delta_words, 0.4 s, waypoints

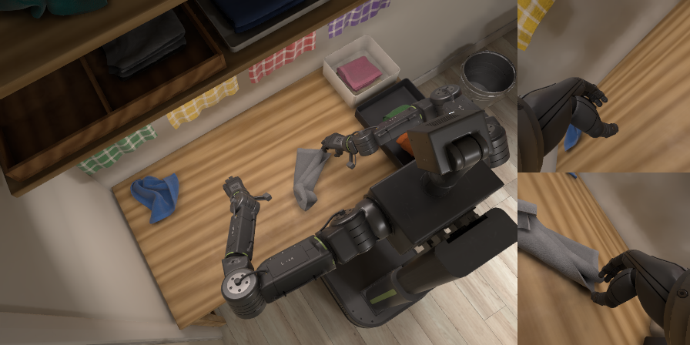R 134 1425 631, -5 100 4, -85 -7 52, 28, tips 13 19 104, 18 59 105, 3 59 105, -11 61 103, -24 62 92. L -193 1320 455, -5 99 9, 44 11 -89, 42, tips 12 -12 104, 18 -67 105, 3 -67 105, -10 -67 102, -23 -69 92. Base. Camera 2288, -9 93 36, 100 10 0

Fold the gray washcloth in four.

R left 6 down 51 near 7 cw 1 close 1t500500500i500500500m500500500r500500500l500500500 L right 0 tipaway 0t500500500i500500500m500500500r500500500l500500500
